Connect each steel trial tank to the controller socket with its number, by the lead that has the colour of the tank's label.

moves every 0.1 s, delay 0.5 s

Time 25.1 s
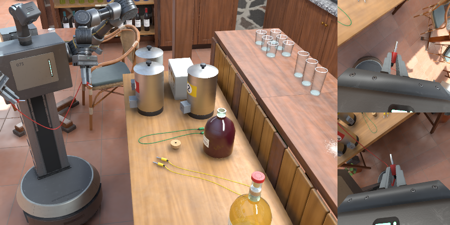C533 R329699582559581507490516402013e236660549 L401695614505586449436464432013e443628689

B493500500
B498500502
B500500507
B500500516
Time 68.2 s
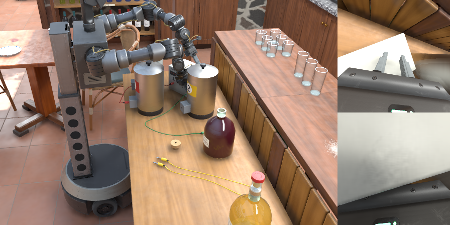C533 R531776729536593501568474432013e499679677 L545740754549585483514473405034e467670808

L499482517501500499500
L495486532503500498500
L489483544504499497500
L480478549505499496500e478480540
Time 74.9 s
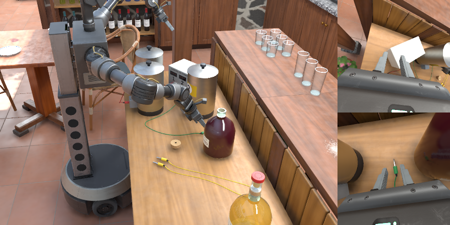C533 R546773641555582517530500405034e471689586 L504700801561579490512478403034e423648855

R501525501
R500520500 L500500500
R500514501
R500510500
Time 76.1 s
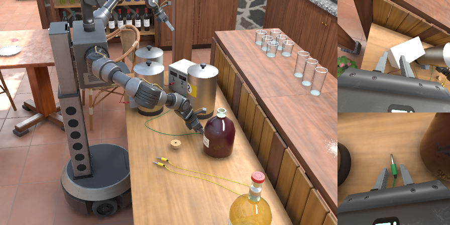C533 R547789642555582516528500404034e474697590 L504700801561579490512478403034e423648855

hold
hold
hold
hold
hold
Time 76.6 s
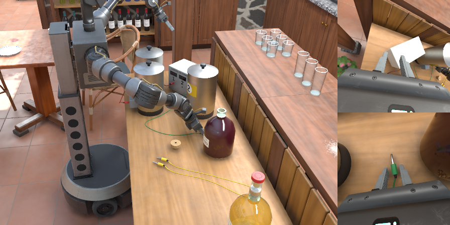C533 R547789642555582516528500404024e474697590 L504700801561579490512478403034e423648855

R495494504500500502500
R488486510500500503500
R478472519500499505500e501481498
R470463525501499506500e501477499
R466458527502499507500e499474500
R466458527503499506500
R466457527504499506500
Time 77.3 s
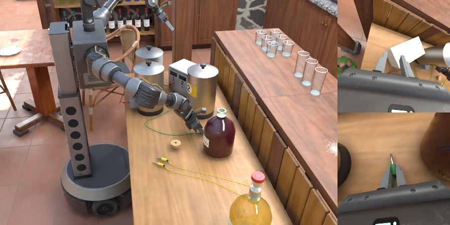C533 R546789642555582516528500404013e474697590 L504700801561579490512478403034e423648855

R465457527504499506500
R464457527505499506500
R466457528505499506500
R467457530505500506500e504469511
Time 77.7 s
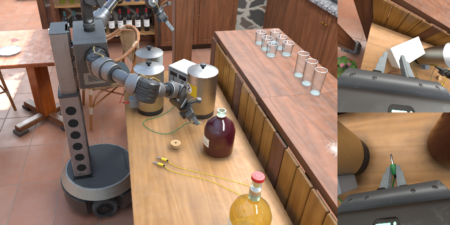C533 R535776651549586518529504404013e474689589 L504700801561579490512478403034e423648855

R470457532504500505500
R475457536504501504500
R480457539504502504500
R485458542504503503500
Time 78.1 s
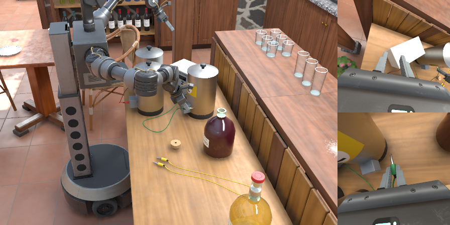C533 R522759661542588523529511405013e473680589 L504700801561579490512478403034e423648855

R490460544503503502500e512461538
R495462547503503501500e511461542
R499463550504504500500e509464545
R503467551504504500500e509470546
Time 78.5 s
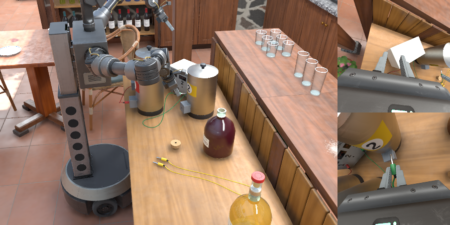C533 R510742673537588529528519406013e475668595 L504700801561579490512478403034e423648855

R507469551503504499500
R511470551503504499500
R514472549503505499500
R515477541503504499500
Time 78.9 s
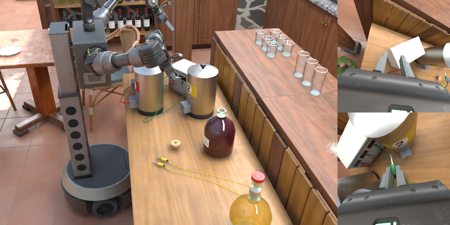C533 R505725690535588531523524406013e480652609 L504700801561579490512478403034e423648855

R513483531502503498500
R508491517
R503497506501501499500
hold
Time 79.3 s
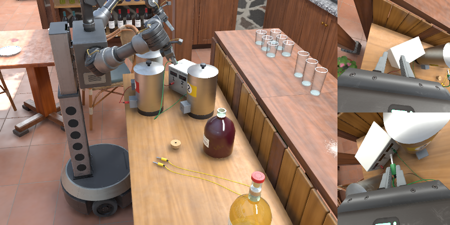C533 R507714708537587532519527406013e483641628 L504700801561579490512478403034e423648855

hold
hold
hold
hold
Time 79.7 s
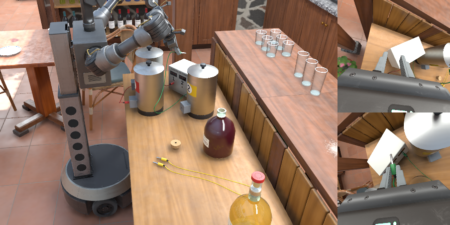C533 R513705724541585533514530406013e484637641 L504700801561579490512478403034e423648855

R500500499
hold
hold
hold
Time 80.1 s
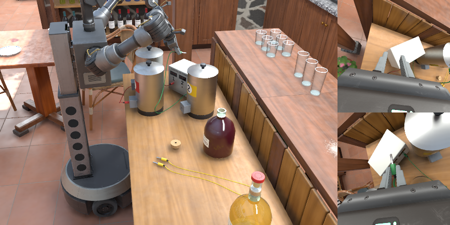C533 R513705724541585533514531406013e484638641 L504700801561579490512478403034e423648855

R499500500
B494500503
B484500510
B471500517
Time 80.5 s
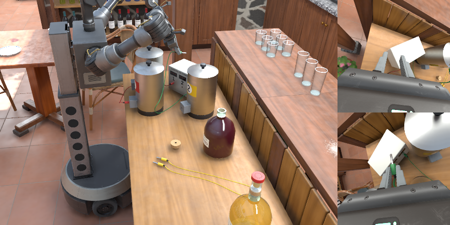C533 R513706724541585533514530406013e484638641 L504700801561579490512478403034e423648855

B460499524
R495497500 L494497501 B450499530
B443498535
B436498537
R500500500 B432497540
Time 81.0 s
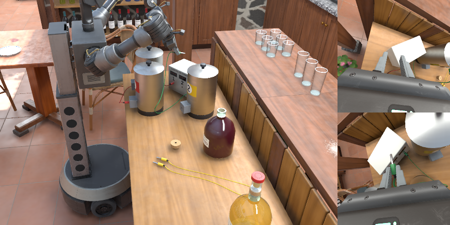C533 R510706725540585534515531406013e482638641 L500701802560579491514478403034e419648855

B430497539
B432497539
B435498536
B439498534
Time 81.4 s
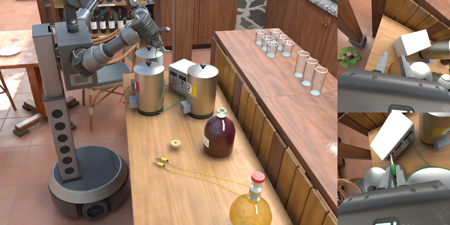C533 R487706732537585537523530408013e469638645 L470700807561579496523478405034e389648853

B447498530
B456499526
B466499519
B478499512
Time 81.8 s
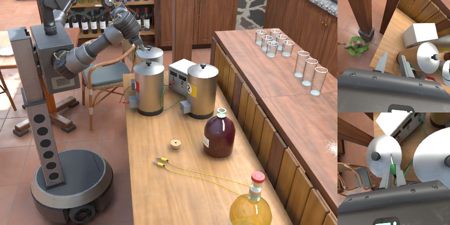C533 R456705736533585541534530411013e450638649 L430700809562579503533478408034e346648846

R503502499 L504501500 B490500506
R504502500
L504502500
hold
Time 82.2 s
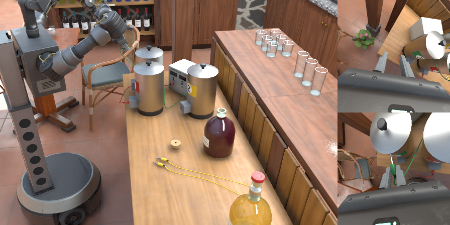C533 R436705737530585544541530414013e434638650 L404700808561579508540478411034e312648836

hold
hold
hold
hold
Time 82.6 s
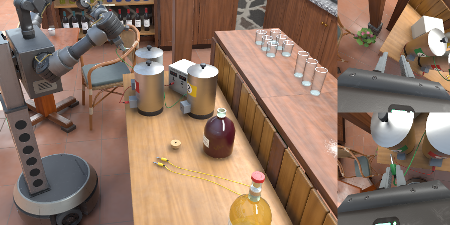C533 R430706737528585544543530415013e430638649 L398700807561579510542478412034e304648833

hold
R500500500
hold
R500500499
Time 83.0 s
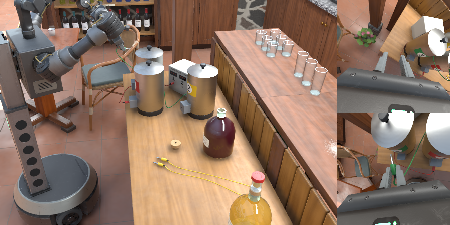C533 R430705737528585545543530415013e430638649 L397700807561579510542478412034e304648833

R506507493500502500500
R512516486500505500500
R516529479500509500500
R517540476500512500500
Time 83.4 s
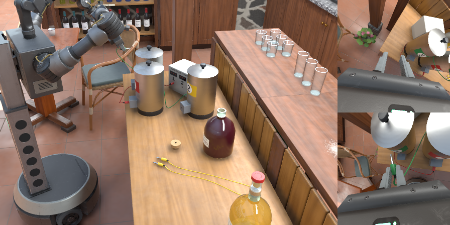C533 R430706737528585545543530415013e430638649 L398700807561579510542478412034e304648833

R511550482500512501500
R504554493500511501500e512526517
R496555506501510501500e509526532
R490552516502508500500e506527541
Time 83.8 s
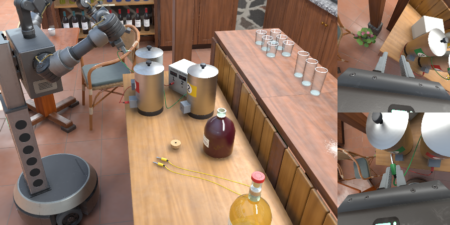C533 R433710734530585543539530413013e431640648 L398700807561579510542478412034e304648833

R484549522502506499500e502528548
R480545525502504498500e497528552
R476543526502503497500e492528556
R474542525503502497500e487529556
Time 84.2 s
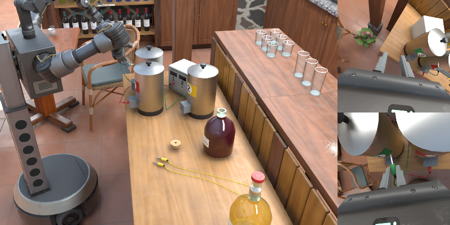C533 R437729728536585538524531408013e437649649 L398700807561579510542478412034e304648833

R475543523502502496500e483531555
R478542522502502495500
R485537518501503494500e478528546
R491532514501503494500e475517541
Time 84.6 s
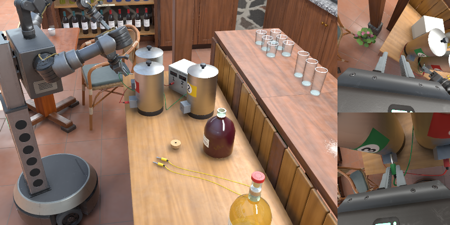C533 R431749737540584538517533407013e437660667 L398700807561579510542478412034e304648833

R497523508500503495500e479509530
R499515504500502497500
R500507502500501498500
hold
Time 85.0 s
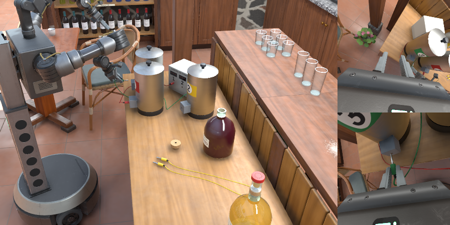C533 R421766746546580539517535408013e431673689 L398700807561579510542478412034e304648833

hold
hold
hold
hold
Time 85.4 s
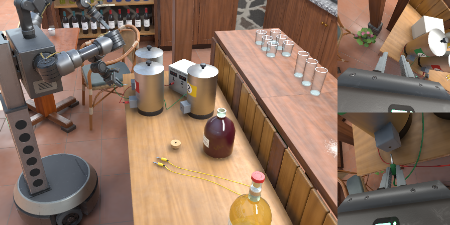C533 R420774750552577537515534407013e423679702 L397700807561579510542478412034e304648833

hold
R501500499
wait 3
R503500501
R507501501500499500500
R510502502
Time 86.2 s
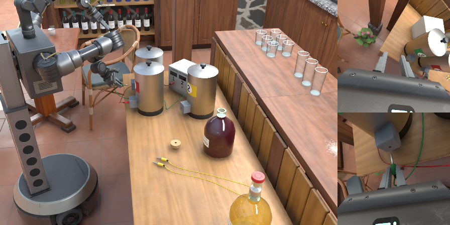C533 R420775750552577537516534407013e423679702 L398700807561579510542478412034e304648833

R510502501500499500500
R509501501
R508500501
R507500501
R507500501
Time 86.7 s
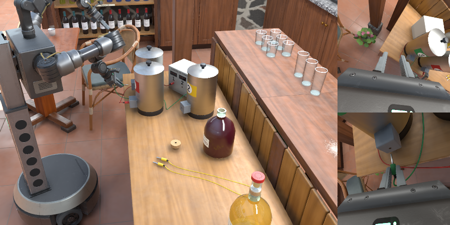C533 R421775750552577537516534407013e424679701 L397700807561579510542478412034e304648833

R505500501
hold
hold
hold
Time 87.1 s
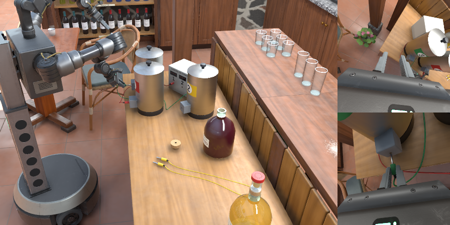C533 R425775750552577538517534407013e426680698 L398700807561579510542478412034e304648833

hold
hold
R499500500
hold
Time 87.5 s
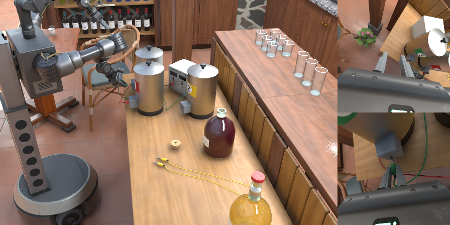C533 R427776751552577538517534407013e427680697 L398700807561579510542478412034e304648833

hold
hold
hold
R505500501
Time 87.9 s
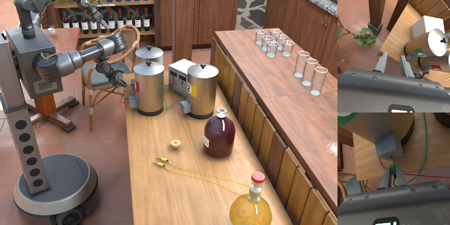C533 R427776751552577538517534407013e427680697 L398700807561579510542478412034e304648833

R511500501
R514499502
R515499502
R517500503
R519500503
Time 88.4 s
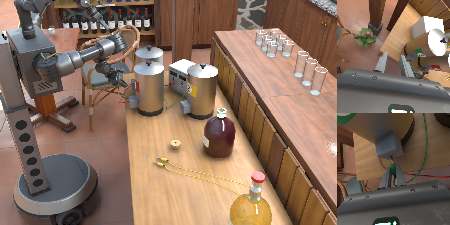C533 R427776751552577538517534407013e427680697 L398700807561579510542478412034e304648833

R517500503
R511500502
R504500501
R497500499501500498500e495497507
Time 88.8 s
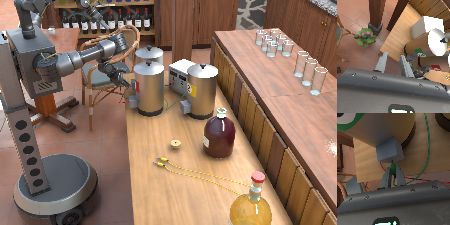C533 R430776752551577538517534407013e429680694 L397700807561579510542478412034e304648833

R496500499e495497507
R496499499
hold
hold
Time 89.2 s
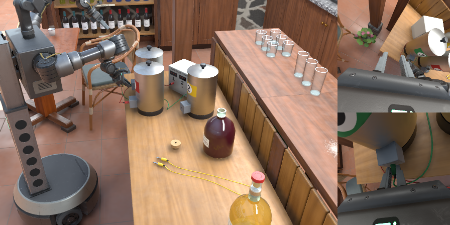C533 R433776752551578537517534407013e431681692 L397700807561579510542478412034e304648833

hold
R496499499500500500521
R494499498
R491496497
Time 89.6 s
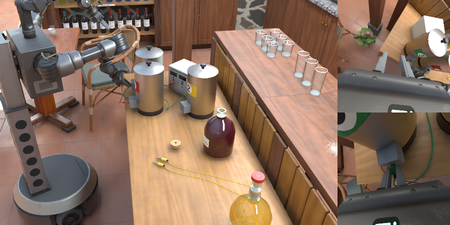C533 R433776752552576538517534408013e430680693 L398700807561579510542478412034e305648833

R489491495
R489486494
R488485492500501501500
R492483491501503503500
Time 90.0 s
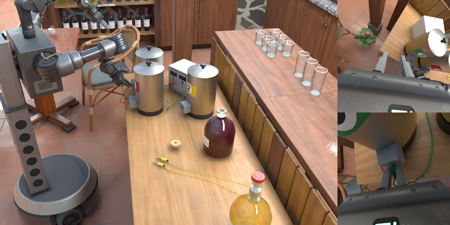C533 R433776752552576538517534408013e430680693 L398700807561579510542478412034e304648833

R498482489503506506500
R503476486506509510500
R505471483507512513500
R506466481508514513500
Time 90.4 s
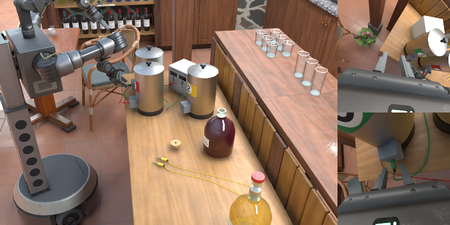C533 R429773750552576538517534408034e428678695 L397700807561579510542478412034e304648833

R505466481508515513500e509473464
R505466481508515512500e507473463
R505467482508515512500
R506469482507516511500
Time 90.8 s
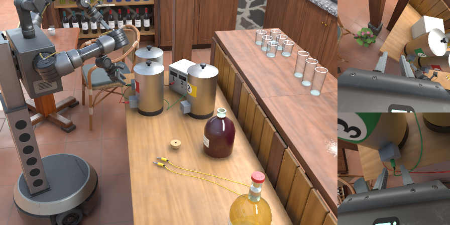C533 R428764745548579538505541409034e430671690 L397700807561579510542478412034e304648833

R507469482508516511500
R508469482508517510500
R509469482508517509500
R509471482508517509500
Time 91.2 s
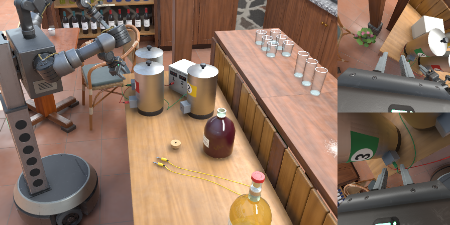C533 R430750738541583538479549415034e435661675 L398700807561579510542478412034e304648833

R508473483508516508500
R507478485506514507500e497487474
R506483489505511505500e496489481
R503491494503506503500
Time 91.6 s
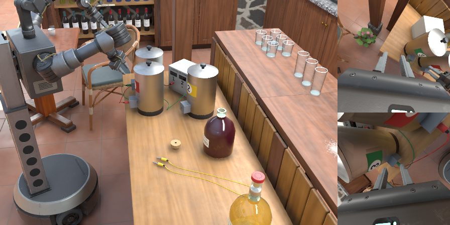C533 R433738730538584538453553429034e437653660 L398700807561579510542478412034e304648833

R501496498
hold
hold
hold
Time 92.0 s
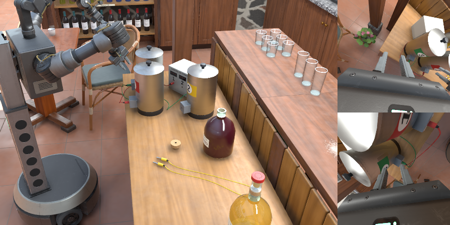C533 R436728724537585539434553446034e436648648 L398700807561579510542478412034e304648833

R500498500 L500498500
R500492500e500492501 L500492500e500492500
R500484500e500483501 L500483500e500483500
R500476500e500476501 L500475500e500476500
R499472500e499474500 L499471499e500474499
